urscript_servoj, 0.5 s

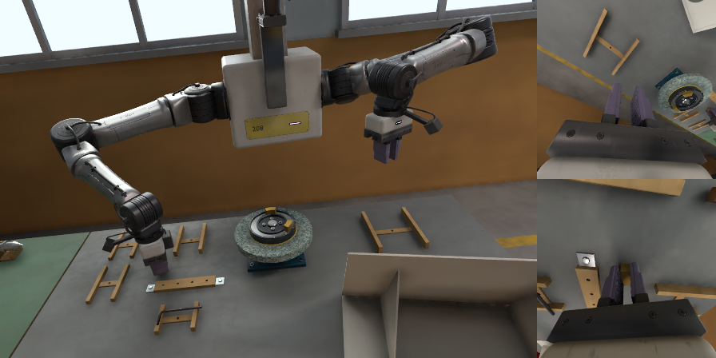R joints 87 71 -107 114 81 -72 -57, 431 -384 20, 0 0 -100, -98 -21 0, 14. L joints 121 46 -110 116 111 -84 -93, 449 200 260, 0 0 -100, 37 -93 0, 19. Torso joints 280. Base. Camera 1127 -141 627, -87 8 -49, 14 99 -9
servoj([1.5117, 1.2343, -1.8718, 1.9841, 1.4059, -1.2553, -1.0030]) # right
rq_move(216) # right
servoj([2.1189, 0.7980, -1.9189, 2.0218, 1.9329, -1.4691, -1.6249]) # left
rq_move(205) # left
set_torso([0.280])
set_base([0.000, 0.000, 0.0000])

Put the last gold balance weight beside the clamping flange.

servoj([1.5570, 1.2304, -1.8284, 2.0242, 1.4481, -1.3314, -0.8948]) # right
rq_move(255) # right
servoj([2.1191, 0.7985, -1.9191, 2.0205, 1.9325, -1.4700, -1.6265]) # left
set_base([0.000, 0.000, 0.0003])
